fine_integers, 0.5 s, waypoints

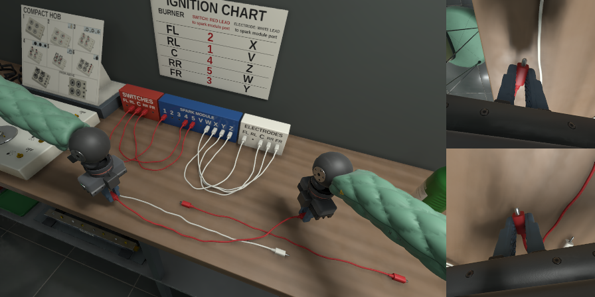R 663 -464 54, 0 0 -100, -87 -49 0, 14. L 539 108 54, 0 0 -100, 95 -30 0, 14. Base. Camera 231 -292 663, 71 16 -69, 29 -96 7
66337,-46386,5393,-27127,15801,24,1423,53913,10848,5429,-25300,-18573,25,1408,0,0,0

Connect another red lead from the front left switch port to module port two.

67839,-29965,13841,-28716,12758,-48,7,60207,24808,13922,-27563,-14699,99,34,-4,-6,-7
